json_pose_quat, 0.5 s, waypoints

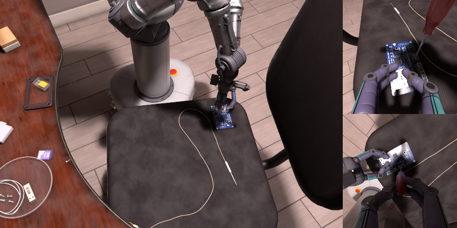R 322 -229 603, 0 -1 -100, 5 -100 1, 6, tips 0 -8 95, 8 10 96, -8 8 96. L 341 -193 514, 14 -76 -64, -98 -17 -1, 5, tips 0 8 96, 8 -8 96, -8 -7 97. Camera 337 -774 1344, -17 51 -85, 95 31 0
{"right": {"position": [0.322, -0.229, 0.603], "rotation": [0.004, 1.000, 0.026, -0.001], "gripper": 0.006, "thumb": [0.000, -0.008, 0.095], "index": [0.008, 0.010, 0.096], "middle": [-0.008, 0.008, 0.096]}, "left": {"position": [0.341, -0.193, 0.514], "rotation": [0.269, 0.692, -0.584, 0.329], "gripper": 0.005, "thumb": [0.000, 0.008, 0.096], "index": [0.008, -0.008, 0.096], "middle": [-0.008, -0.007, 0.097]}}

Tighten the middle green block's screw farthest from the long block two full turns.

{"right": {"position": [0.326, -0.230, 0.601], "rotation": [0.001, 0.873, -0.487, 0.000], "gripper": 0.000, "thumb": [0.000, 0.011, 0.084], "index": [0.008, -0.010, 0.085], "middle": [-0.008, -0.003, 0.091]}, "left": {"position": [0.340, -0.193, 0.511], "rotation": [0.270, 0.690, -0.586, 0.327], "gripper": 0.006, "middle": [-0.008, -0.012, 0.099]}}
